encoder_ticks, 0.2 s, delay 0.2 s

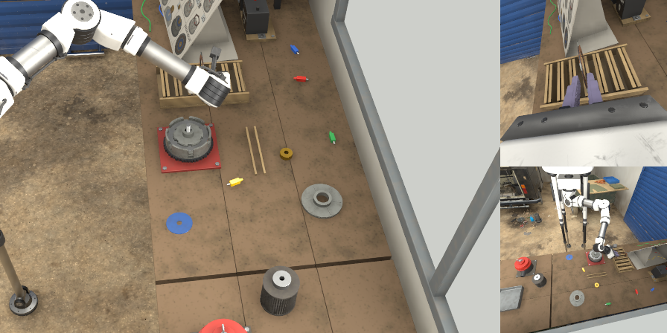R joints -60 98 116 84 126 96 -126, 742 405 904, -12 82 -56, 99 14 0, 14. Torso joints 661. Base. Camera 758 -1023 2274, 6 63 -78, 100 -2 6
1362,3160,3372,2999,3484,3141,618,14,661,0,0,2048

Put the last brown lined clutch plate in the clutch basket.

1361,3153,3378,2990,3491,3130,619,14,661,0,0,2048
